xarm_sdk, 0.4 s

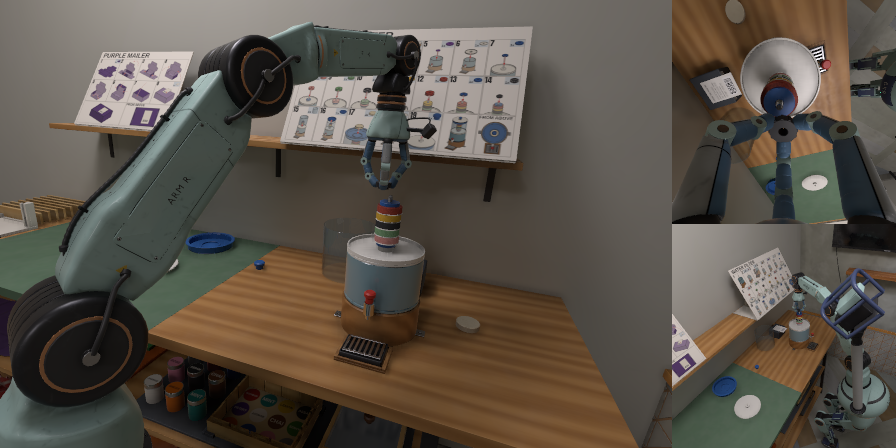R 489 -225 349, -1 1 -100, -68 73 1, 24, tips 0 -20 146, 17 10 145, -17 9 146. Base. Camera -274 -387 484, 90 32 -29, 34 -94 5
arm.set_servo_cartesian([489.2, -224.9, 348.9, 179.4, -0.2, -137.2])
arm.set_gripper_position(142)
arm.move_thumb(0.0, -20.2, 145.8)
arm.move_index(17.0, 10.0, 145.2)
arm.move_middle(-17.3, 9.4, 145.6)
base.move(0.0, 0.0, 0.0)

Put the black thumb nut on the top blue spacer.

arm.set_servo_cartesian([489.3, -228.0, 347.1, 180.1, -0.4, -137.4])
arm.set_gripper_position(54)
arm.move_thumb(0.0, 1.7, 133.8)
arm.move_index(-6.9, -5.4, 128.5)
arm.move_middle(7.1, -7.7, 128.6)
base.move(-0.1, 0.0, 0.0)
